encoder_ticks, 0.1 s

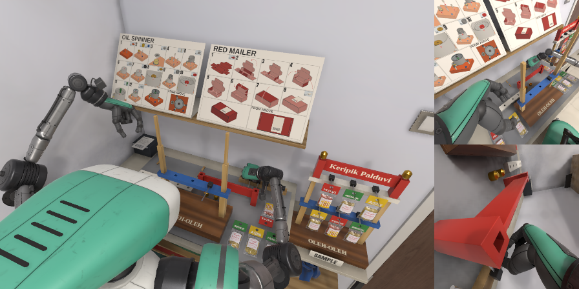R joints 49 37 -21 73 69 -62 -85, 679 -303 45, 58 -16 -80, 26 97 -1, 5, tips 15 31 124, 16 58 126, 7 44 64, -10 41 57, -22 41 52. L joints 104 45 -49 83 104 -100 25, 493 164 396, -30 -30 -91, -85 51 12, 44, tips 15 -17 125, 23 -77 126, 6 -76 126, -10 -40 66, -21 -39 60. Torso joints 230. Base. Camera -146 -213 841, 80 8 -59, 12 -99 3
2609,2472,1810,2884,2838,1340,1080,5,15,31,124,16,58,126,7,44,64,-10,41,57,-22,41,52,3229,2560,1486,2993,3228,914,2329,44,15,-17,125,23,-77,126,6,-76,126,-10,-40,66,-21,-39,60,230,0,0,2048

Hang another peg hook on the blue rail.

2616,2474,1810,2889,2837,1332,1088,0,17,50,118,19,40,119,7,45,62,-10,42,56,-21,41,52,3229,2560,1486,2993,3228,914,2329,44,15,-18,125,23,-77,126,6,-76,126,-10,-40,66,-22,-39,59,230,0,0,2048
